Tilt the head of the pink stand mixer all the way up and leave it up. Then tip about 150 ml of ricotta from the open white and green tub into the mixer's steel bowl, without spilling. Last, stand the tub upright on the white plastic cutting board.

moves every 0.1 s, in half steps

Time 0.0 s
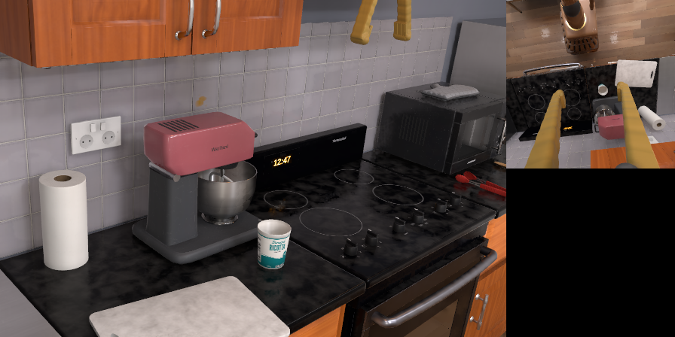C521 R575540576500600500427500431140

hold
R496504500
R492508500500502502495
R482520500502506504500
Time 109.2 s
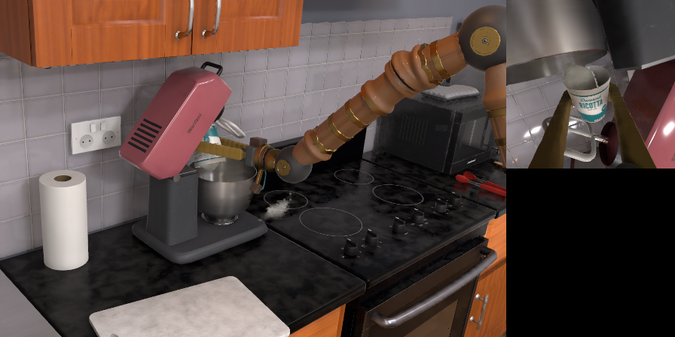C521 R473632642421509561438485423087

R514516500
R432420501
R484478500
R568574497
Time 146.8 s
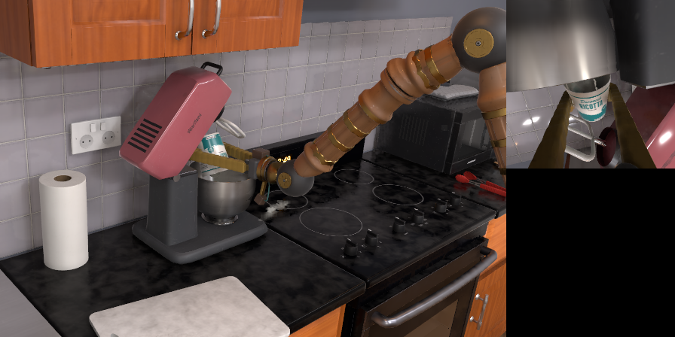C521 R477638640424505565435497424087

R436420513
R486478502
R566576487
R514516498
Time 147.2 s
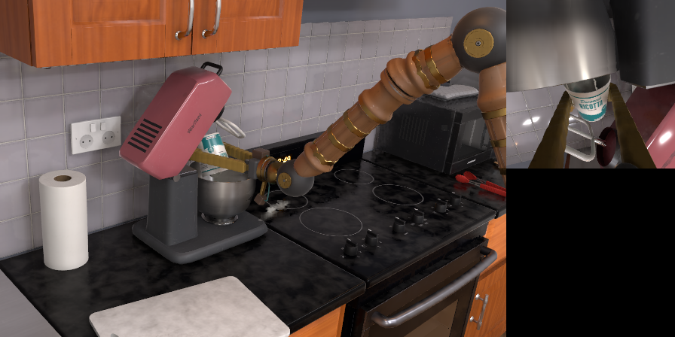C521 R477638640424505565435497424087

R436420513
R486480502
R566576487
R514516498
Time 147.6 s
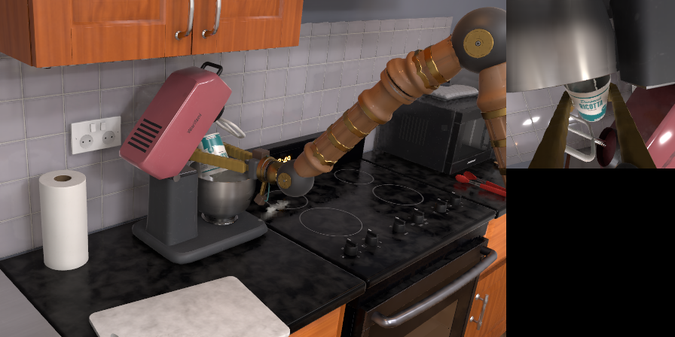C521 R477638640424505565435497424087

R436420513
R486480502
R566576487
R514516498
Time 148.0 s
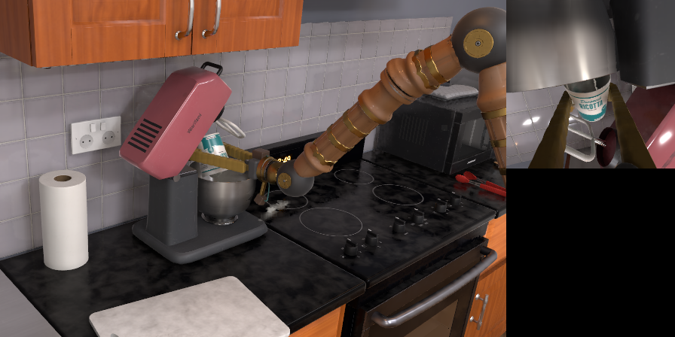C521 R477638640424505565435497424087

R436420513
R486480502
R566576487
R514516498
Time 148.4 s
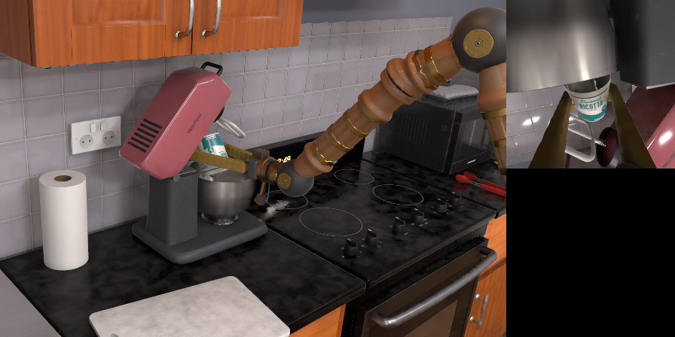C521 R477638640424505565435497424087

R436418513
R486478502
R566576487
R516518498
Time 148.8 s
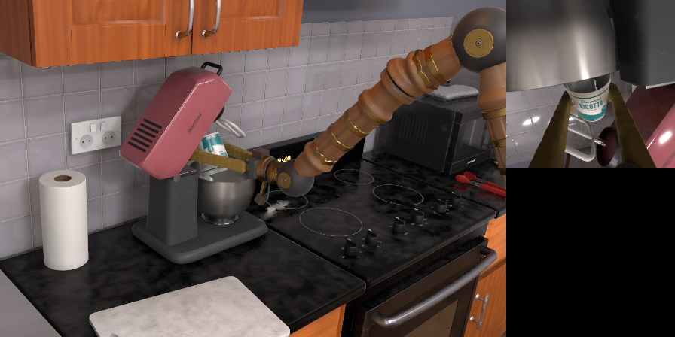C521 R475635641424506565435497424087

R436420513
R486480502
R566576487
R514516498
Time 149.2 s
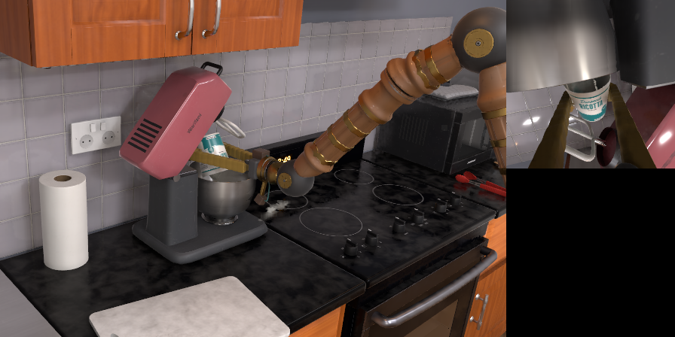C521 R477638640424505565435497424087

R434420513
R486480502
R568576487
R516516498
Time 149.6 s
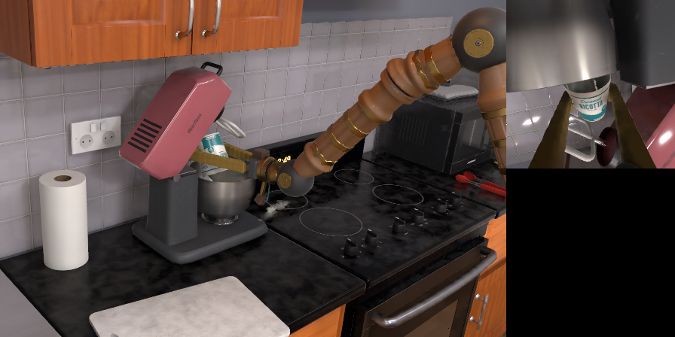C521 R477638640424505565435497424087

R434420513
R484478502
R566578487
R532536494
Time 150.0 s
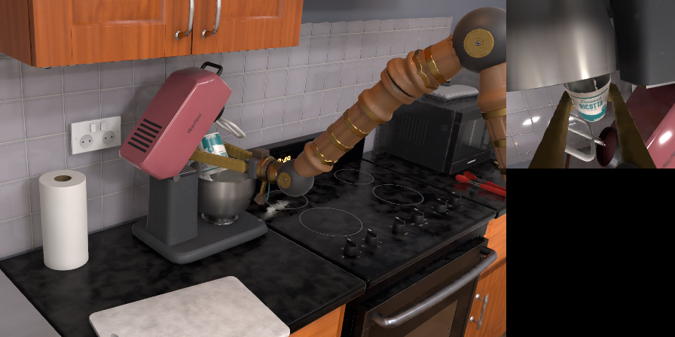C521 R477638640424505565435497424087

R456446508
R450436509
R482474502
hold
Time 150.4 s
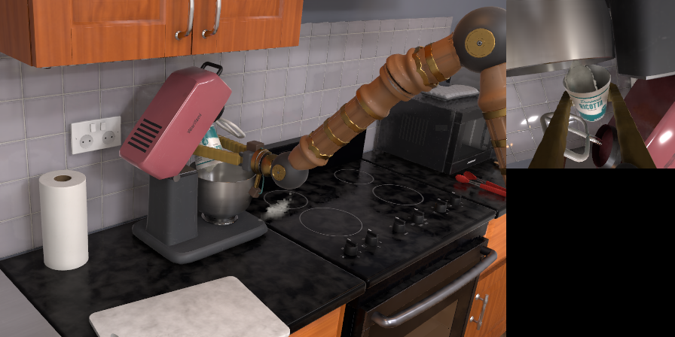C521 R471630642424505565435497424087

hold
hold
hold
hold
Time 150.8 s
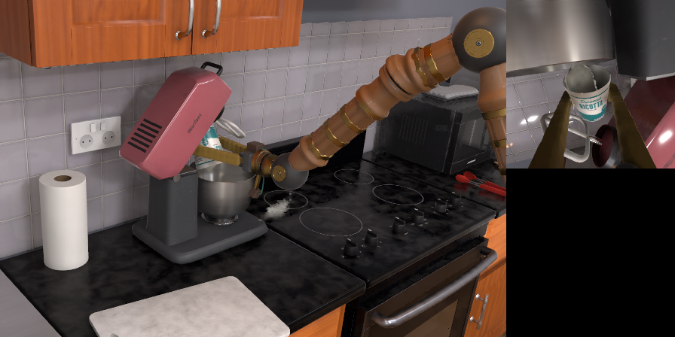C521 R471630642424505565435497424087

R500498500
hold
hold
hold
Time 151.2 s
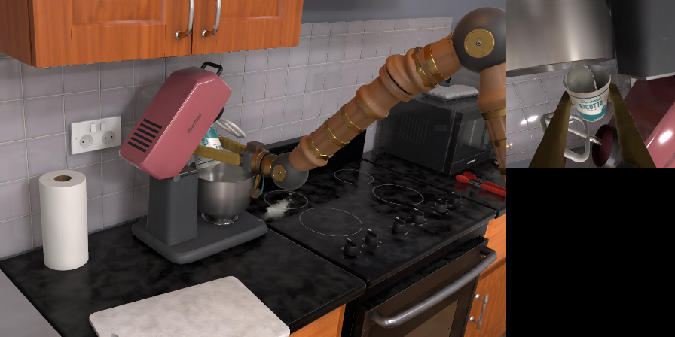C521 R471630642424505565435497424087

hold
hold
hold
R502500500498502502500
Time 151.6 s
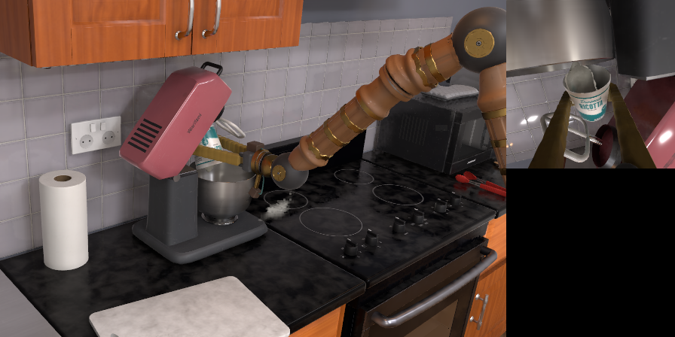C521 R471630642424505565435497424087

R506502500496502504500
R510502502492506508500
R514504502488508510500
R518506502484512514500
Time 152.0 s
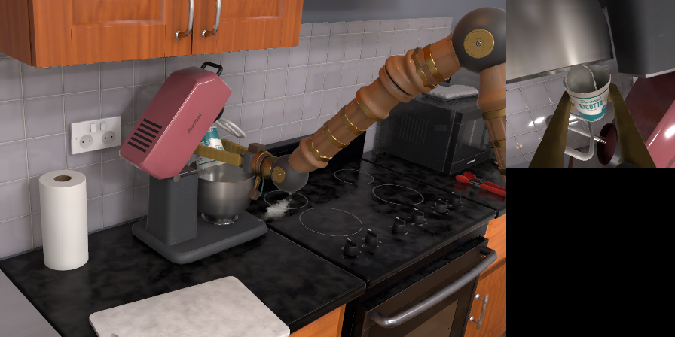C521 R473631642426504567433489427087

R520508502480514518500
R524508500478516522500
R526506496478518522500
R524502492480520522500
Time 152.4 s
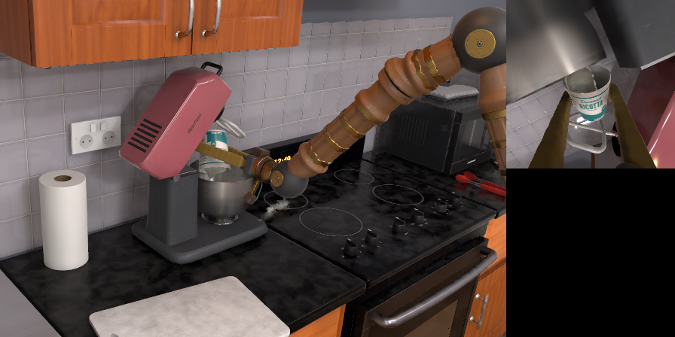C521 R477633642432505573429470436087

R522500488482520524500
R520498488482520524500
R516496488482522524500
R510492494484524524500
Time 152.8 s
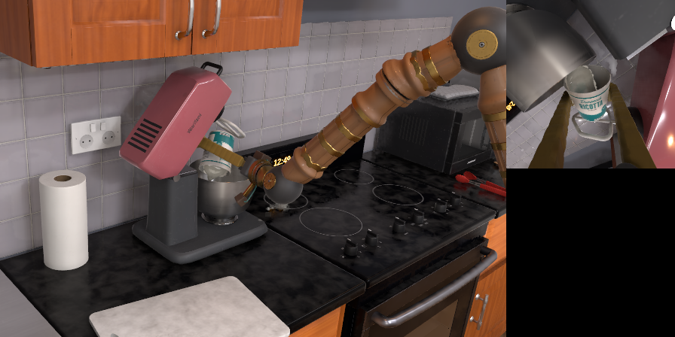C521 R482632639445505583428446455087

R502490498488524524500
R498484500492524524500
R498480496494522526500
R498482490490518528500
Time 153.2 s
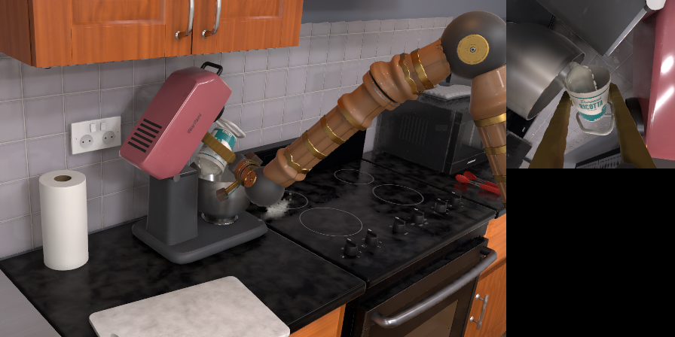C521 R482629639459502591434430472087

R498488484486514528500
R502494486488518526500
R506500488492522522500
R514498486498524514500
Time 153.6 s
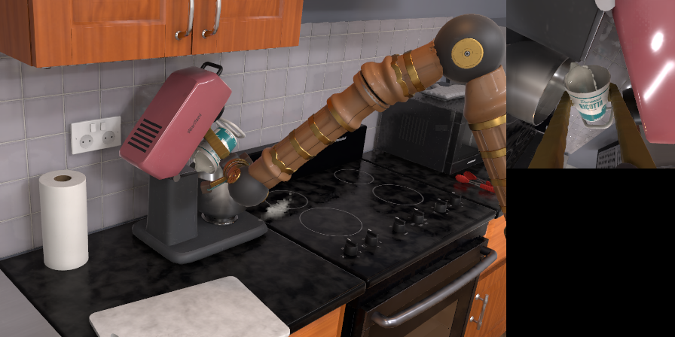C521 R482628636469503595445418485087

R522494478504522506500
R530492466510518502500
R536492460514514502500
R536492460518510506500
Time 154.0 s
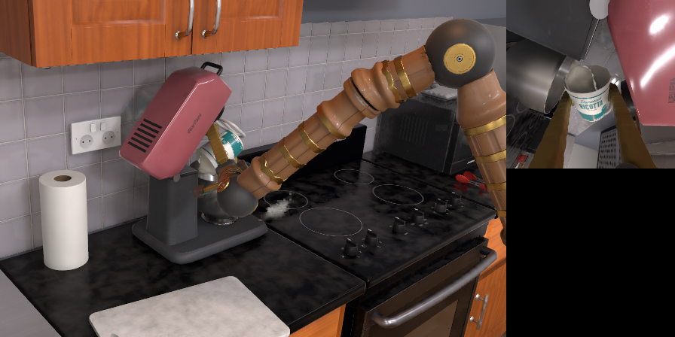C521 R489627629484497599448415489087

R538494468520508514500
R542498478518504522500
R546500486514502530500
R546500494506500534500
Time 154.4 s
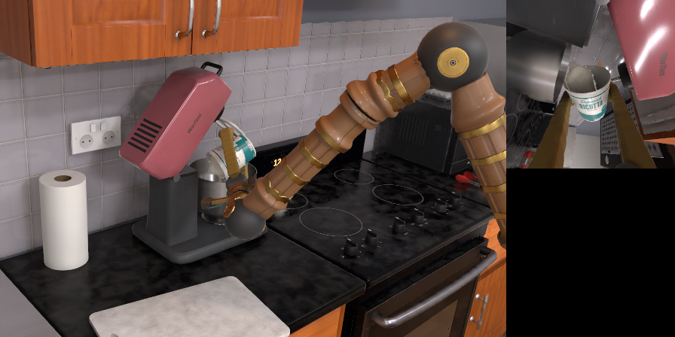C521 R498627623488483598461410480087

R544500500500500536500
R540500504494498536500
R534498506490498534500
R530500508486498532500
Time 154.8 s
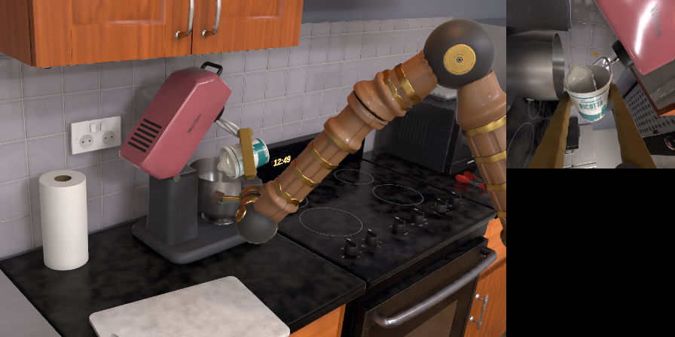C521 R506627624491483598484403481087

R528502508484500532500
R526502504482500532500
R526504502480502532500
R526506496480504530500
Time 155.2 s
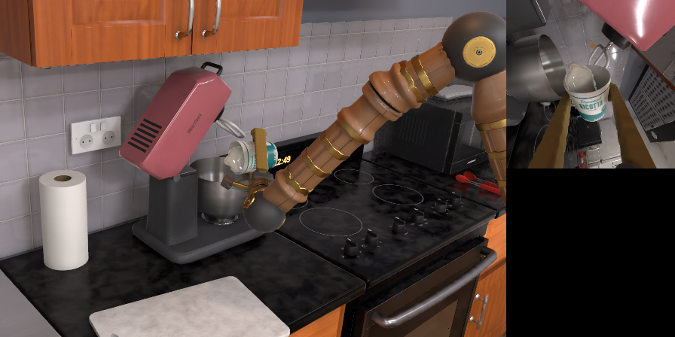C521 R512627625493492599509401493087

R524504492478506528500
R522504492476508526500
R522504492474510524500
R520506494472512522500
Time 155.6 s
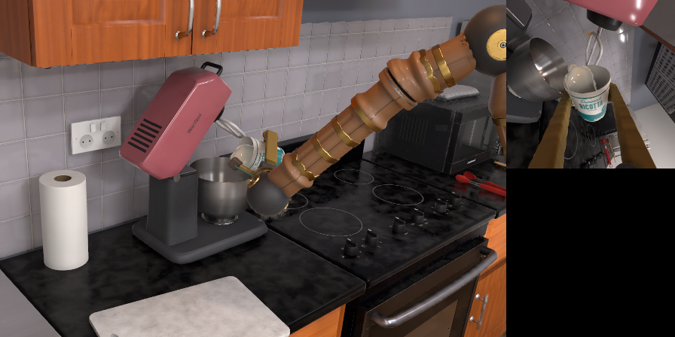C521 R518629623499510600532406510087

R516504498472512522500
R514502500472514522500
R514502502474514522500
R514502502474514520500
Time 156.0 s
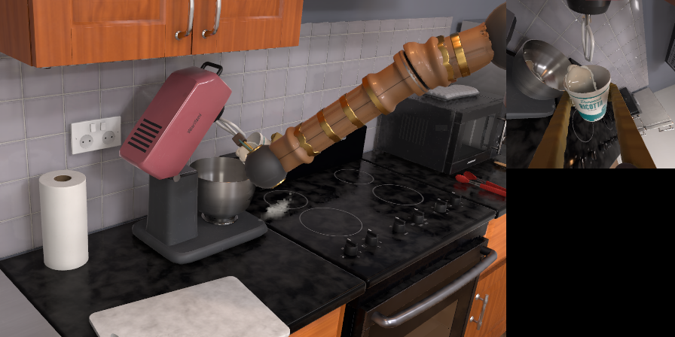C521 R521630623506530595549416523087

R512502504472514520500
R510502504472516520500
R510500502474516520500
R510500504474514518500
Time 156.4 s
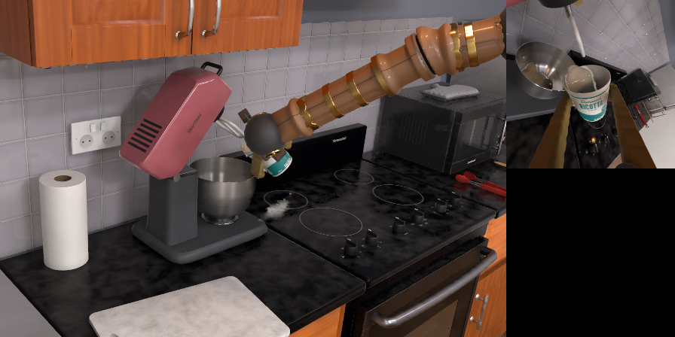C521 R524631624511549586564430532087

R508498504476514518500
R506498502480512516500
R504498500484508512500
R502500500490506508500
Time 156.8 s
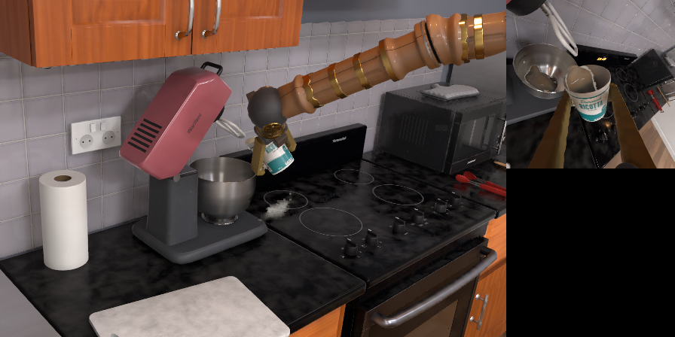C521 R525631624511563577575444536087

R502498502494504504500
hold
hold
hold
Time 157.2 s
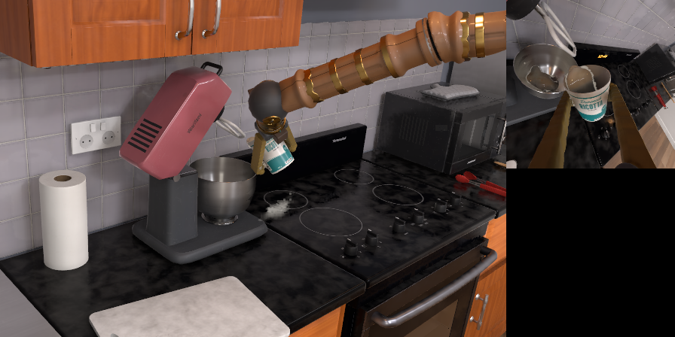C521 R525631624511566575576446536087

hold
hold
hold
hold
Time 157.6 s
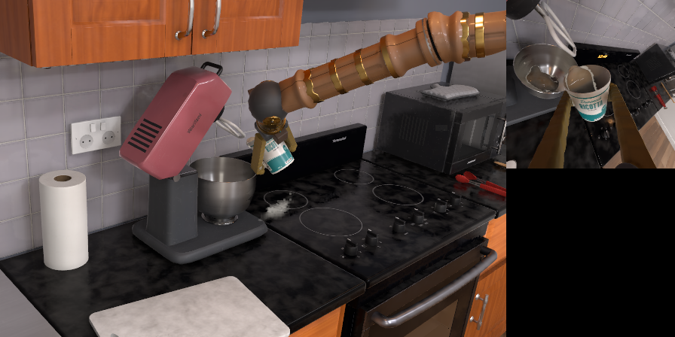C521 R525631624511566575576446536087

hold
hold
hold
hold
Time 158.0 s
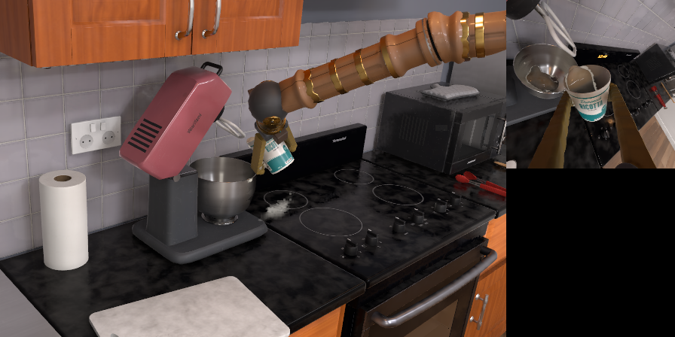C521 R525631624511566575576446536087

hold
hold
hold
hold
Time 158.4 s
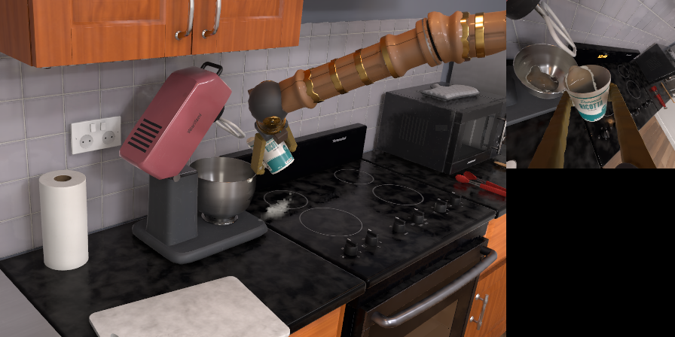C521 R525631624511566575576446536087

hold
hold
hold
hold
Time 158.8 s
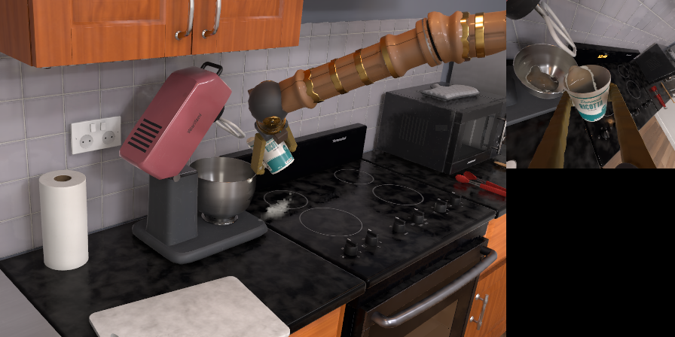C521 R525631624511566575576446536087

hold
hold
hold
hold
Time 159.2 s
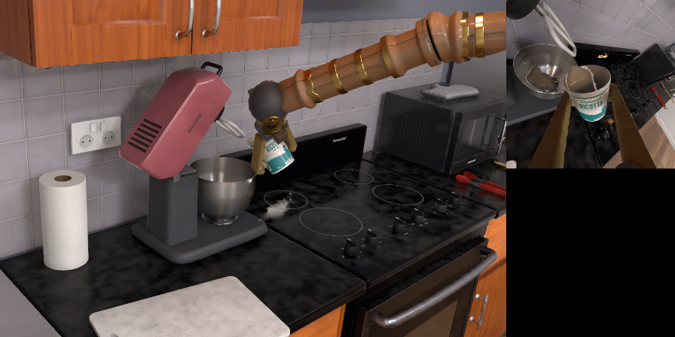C521 R525631624511566575576446536087

hold
hold
hold
hold
